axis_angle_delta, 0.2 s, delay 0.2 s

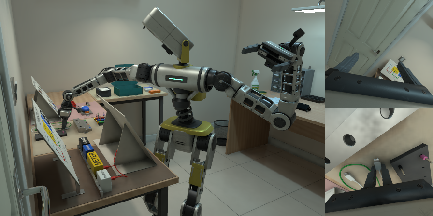R 221 -720 16, 13 -16 -98, 79 62 0, 16. L 339 406 514, 91 -41 -10, -34 -85 40, 110. Base. Camera 1191 522 581, -84 -46 -28, -49 87 2

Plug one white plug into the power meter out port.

right position: 0.3 -0.9 2.9; rotation: 0.12 -0.36 -0.92 5.4; gripper: 0.0
base: 0.0 0.0 0.0
